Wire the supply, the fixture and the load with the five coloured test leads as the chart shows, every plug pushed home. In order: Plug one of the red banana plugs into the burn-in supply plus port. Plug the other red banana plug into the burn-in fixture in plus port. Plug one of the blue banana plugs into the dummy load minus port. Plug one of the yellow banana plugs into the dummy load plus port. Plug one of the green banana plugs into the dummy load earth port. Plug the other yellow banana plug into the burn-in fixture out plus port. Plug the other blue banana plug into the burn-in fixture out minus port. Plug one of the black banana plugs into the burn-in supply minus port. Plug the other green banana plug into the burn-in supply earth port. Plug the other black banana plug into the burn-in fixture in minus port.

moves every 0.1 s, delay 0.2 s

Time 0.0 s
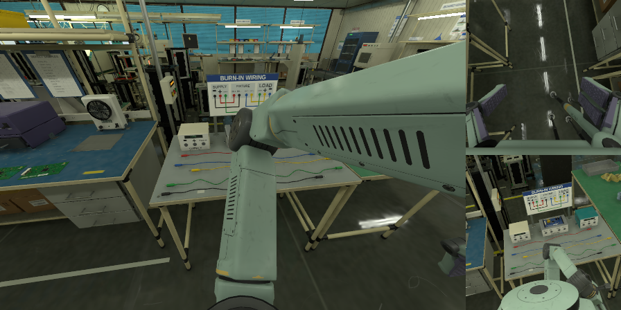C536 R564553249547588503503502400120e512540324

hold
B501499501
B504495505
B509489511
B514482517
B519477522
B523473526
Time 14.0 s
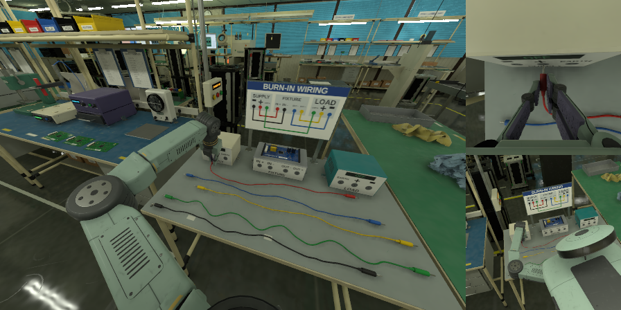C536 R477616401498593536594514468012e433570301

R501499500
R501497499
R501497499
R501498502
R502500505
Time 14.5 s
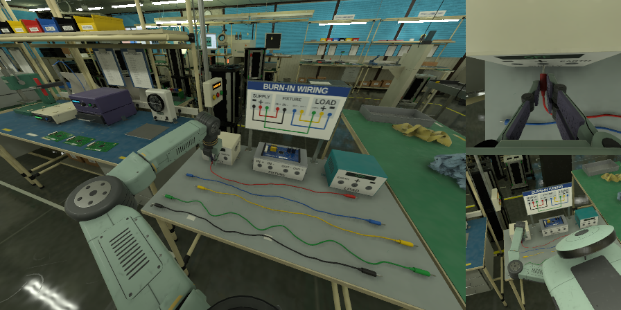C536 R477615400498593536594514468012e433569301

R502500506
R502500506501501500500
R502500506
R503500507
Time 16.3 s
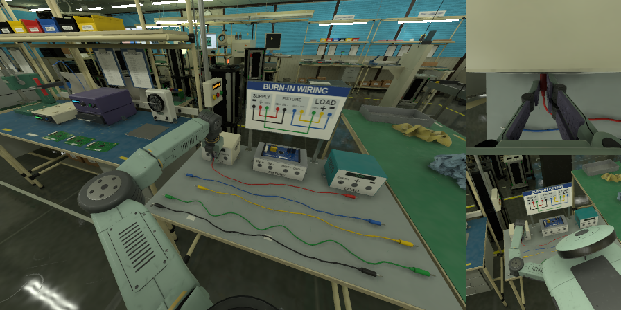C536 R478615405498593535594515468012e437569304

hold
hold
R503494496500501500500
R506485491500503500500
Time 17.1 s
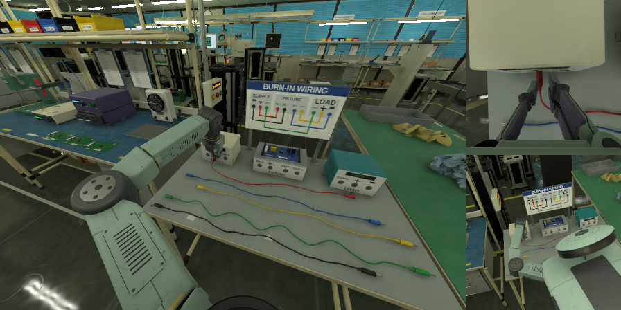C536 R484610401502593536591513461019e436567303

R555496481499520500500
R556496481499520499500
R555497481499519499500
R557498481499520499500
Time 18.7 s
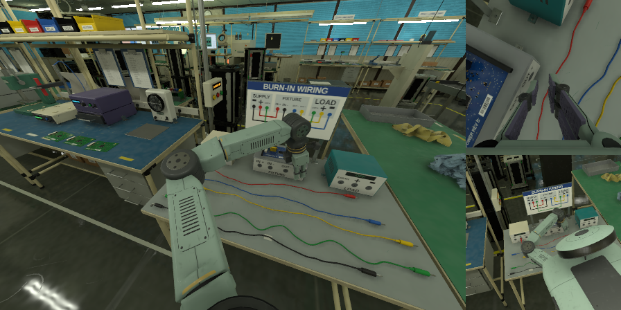C536 R575612369533594513508511401019e474571329

R554510481500517500500
R552509482500517499500
R543508485500514499500
R532506489500510499500
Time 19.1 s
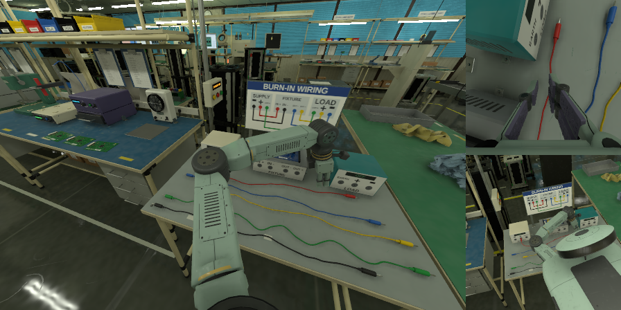C536 R597616361534594504484510402019e493573334

R518503494501506500500
hold
R501500500
hold
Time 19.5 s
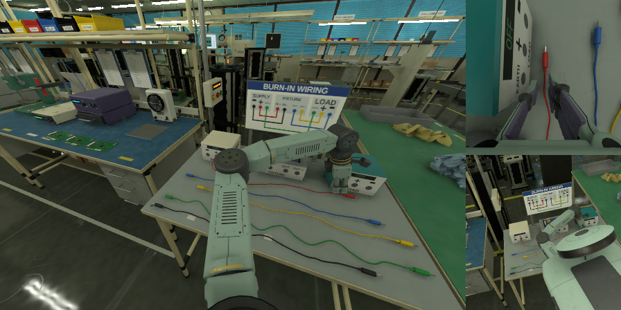C536 R609618357534594500471510405019e501574334

hold
R505501498500500502500
R512502495501500506500
R520505492503500509500
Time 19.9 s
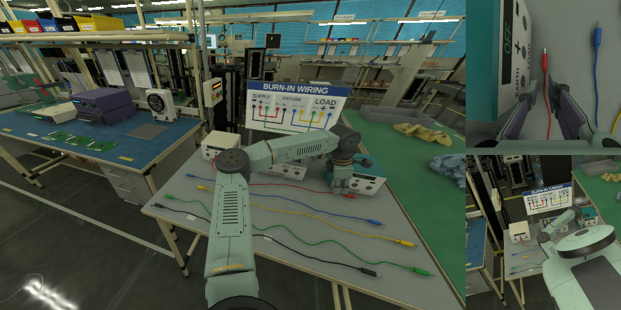C536 R610618357534594500471510405019e502574334

R524508492504499511500
R519511494503499509500
R511513497
R504511500
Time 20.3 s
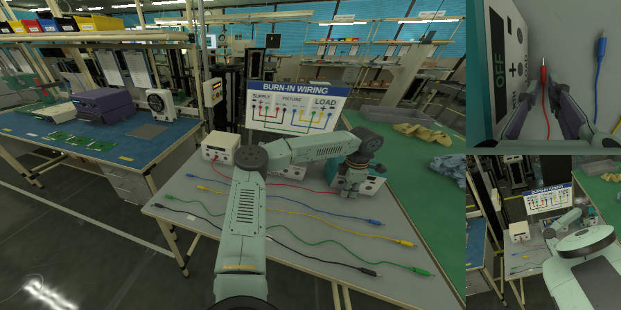C536 R618621354521598504470510405019e517570333

hold
hold
R500501500500500500481
hold
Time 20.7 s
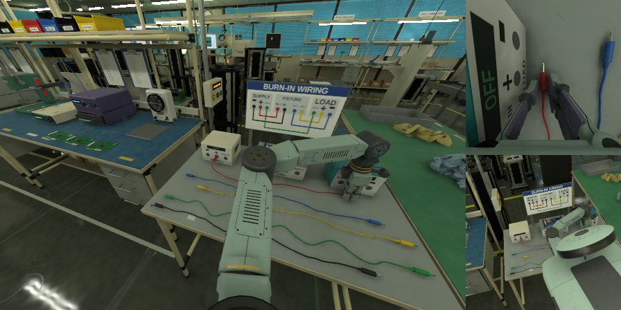C536 R619624354520598504470510405019e518571333

hold
hold
hold
hold
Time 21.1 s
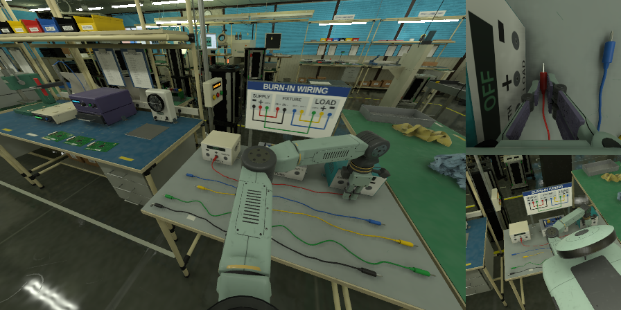C536 R619624354520598504470510405012e518571333

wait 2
R495489500500498500500
R489479501500495499500
R476474504501489497500
R464478507500484496500
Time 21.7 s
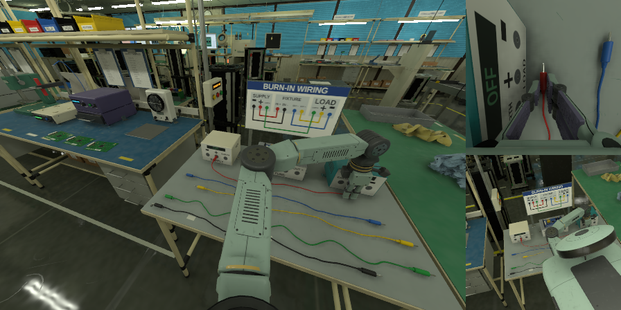C536 R617620354520598505473511404012e516569333

R457481509500481496500
R456482509500480496500e454493498
R456482509500480496500
R456483509499480496500
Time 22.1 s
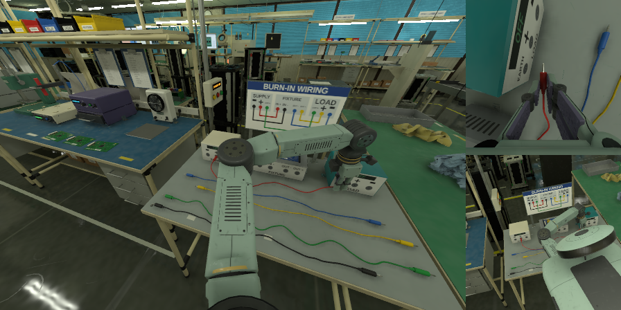C536 R601611357524596512499513401012e498564333

R455485510499480496500
R456488509500480496500
R455492509500480497500
R454495509500480497500
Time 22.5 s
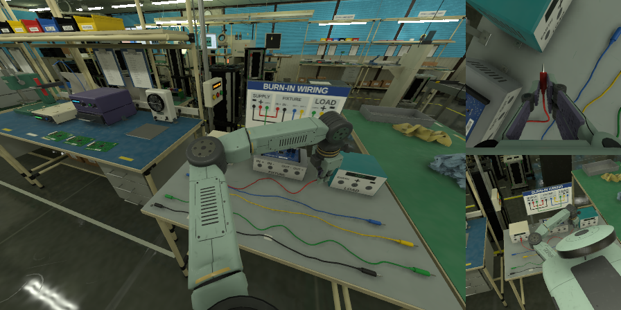C536 R583605361526595519527512404012e480562329

R454498510499480497500
R454502510499480498500
R453506510499480498500
R453510509500480498500
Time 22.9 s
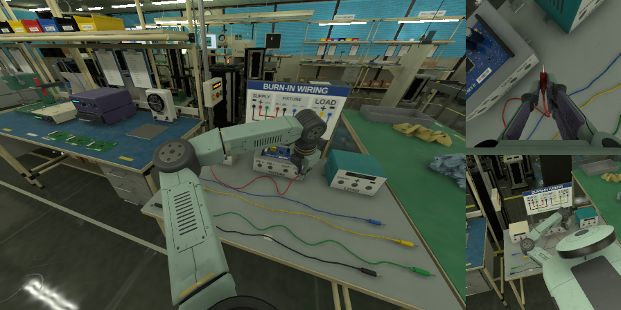C536 R566604364525594525551510414012e467560325

R452513510500479499500
R452516510499479499500e469508481
R451517510499479499500e471510481
R453517510499480498500
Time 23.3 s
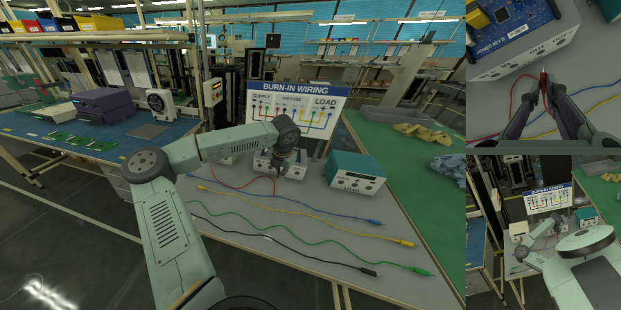C536 R545609369518593532576507435012e450562315

R462515513499481499500
R473514517499481499500
R489510517500485499500
R498507516500489499500
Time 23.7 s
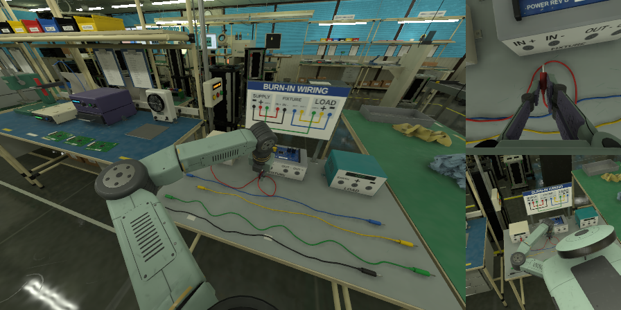C536 R530615373512593534589504455012e443565310

R503502509500494500500
hold
hold
R500500500
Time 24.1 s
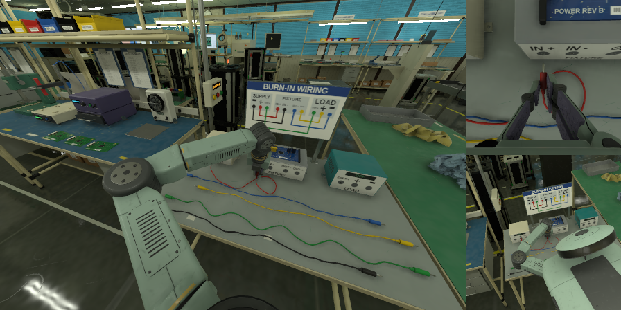C536 R529617378508593535595504468012e445566312

hold
R500499502498500501500
R501498504496500501500
R502497505494500502500
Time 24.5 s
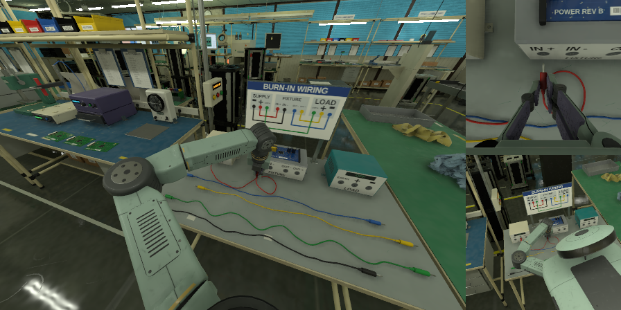C536 R528617378508594534595504468012e446565312

R501498504494499502500
R501497504494499502500
R501498504494500502500
R502497505494500502500
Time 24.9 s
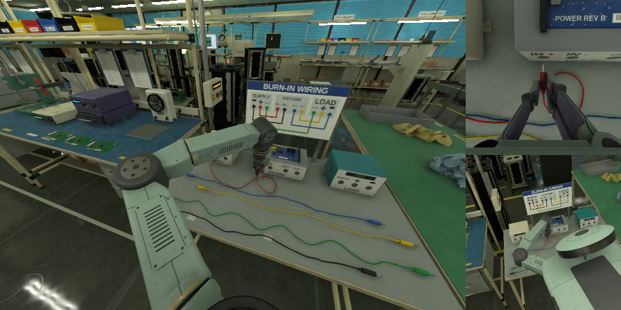C536 R529616380505596526595504469012e450564315

R502498504495500502500
R502498505497500502500
R502499505499500501500
R502499506
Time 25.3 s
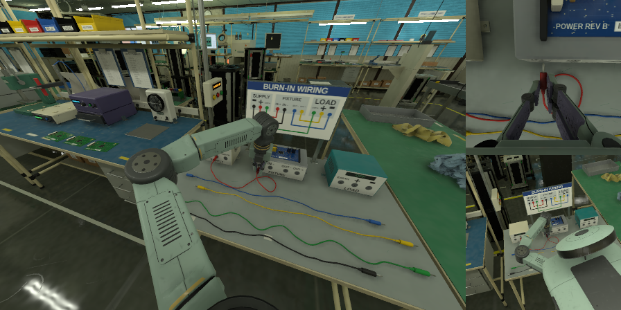C536 R530615382502598519595504468012e454563318

R502500506
R502500506
R502500507
R503500508
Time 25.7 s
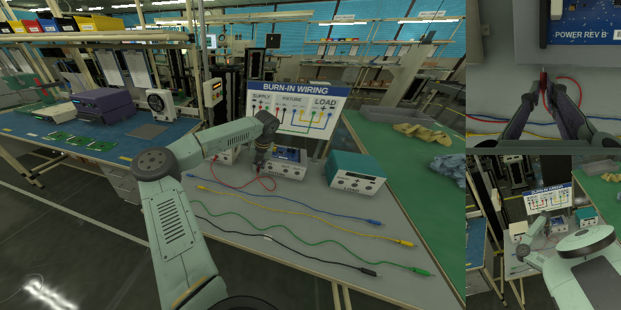C536 R530615384502598519595504468012e456563320

R502500507
R503500508
R503501509
R503501508
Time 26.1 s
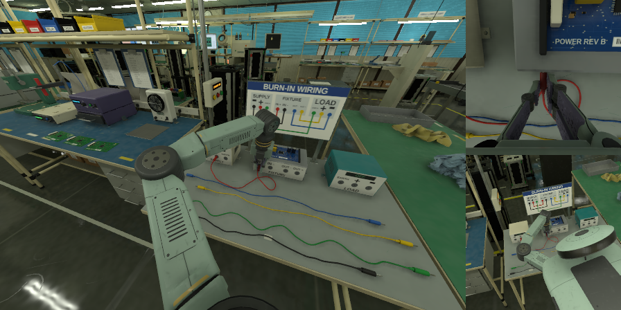C536 R531615386502598518595504468012e458563321

hold
hold
R501500503
R500500501502500499510
R500500500
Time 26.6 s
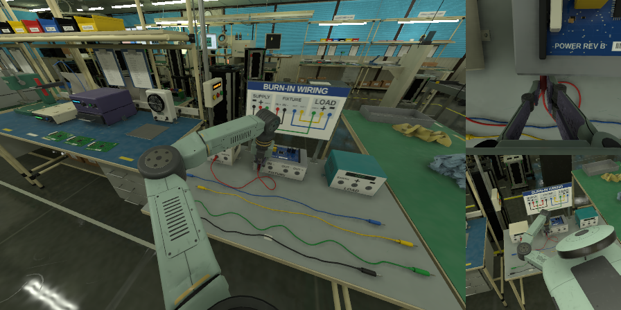C536 R531615387502598518595504468012e459563321

hold
hold
R500498499
R501491494500501500500
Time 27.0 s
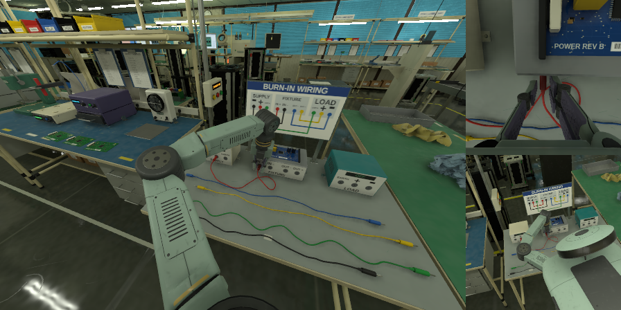C536 R531615386502598520595504468022e458563320

R504484488500504500500
R515485482502510499500
R526492480503515499500
R532496479503518499500
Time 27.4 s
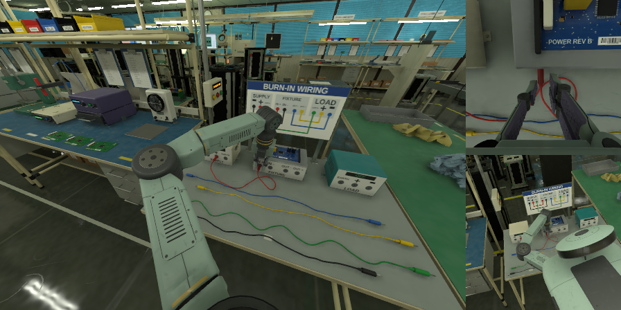C536 R534610382504598521593504462022e457561319

R535496478503519499500
R535496477503519499500
R535497477503519498500
R534497478503519498500
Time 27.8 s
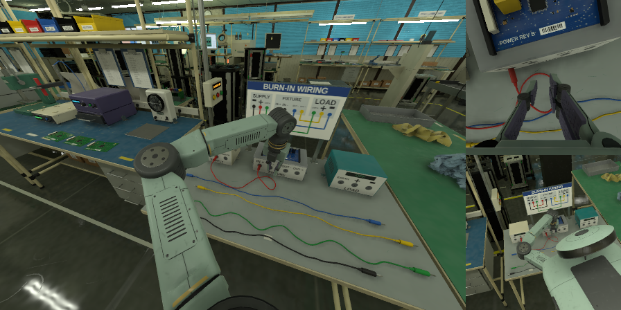C536 R546609374510597523582505443022e459561320

R535498477503520498500
R535499477503520499500
R536500477502520498500
R535500477501519498500
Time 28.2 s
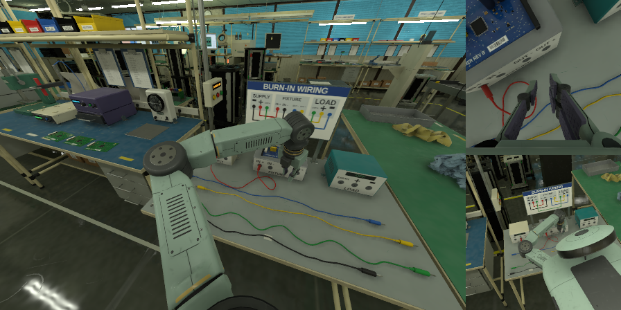C536 R562608364520595523560507421022e464561323

R535501477500519498500
R536503477500519499500
R535505477500519499500e522512511
R535506477499519499500e524514511
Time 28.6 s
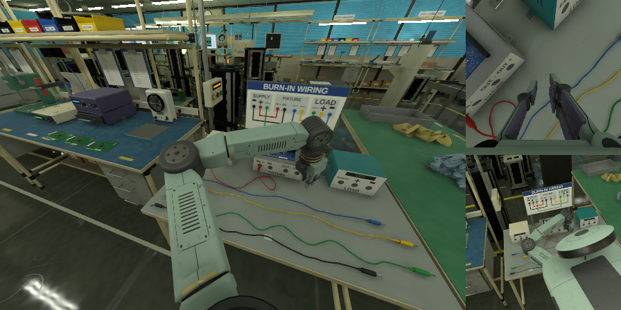C536 R576608354527595518537507407022e472563327

R535507476499520498500e525513510
R535508476498520499500
R535509476498520499500
R535510477497519499500
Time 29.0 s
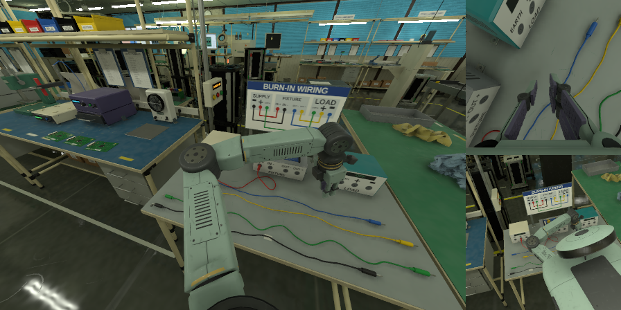C536 R589610345532594510513506401022e479567330

R535510476497519499500
R534509477498518499500
R532508478498518499500
R525507483498514499500
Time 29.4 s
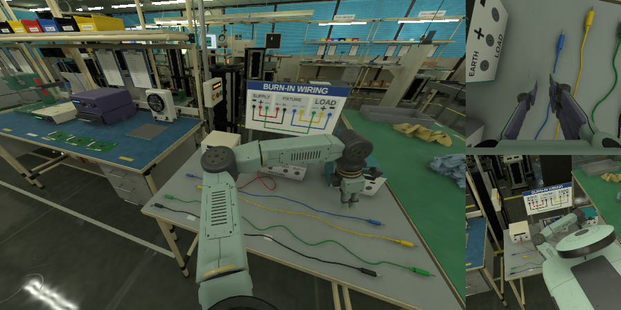C536 R605615334533594496483502402022e495572334

R518505488499510499500
R509503493
R503501497
R500500500
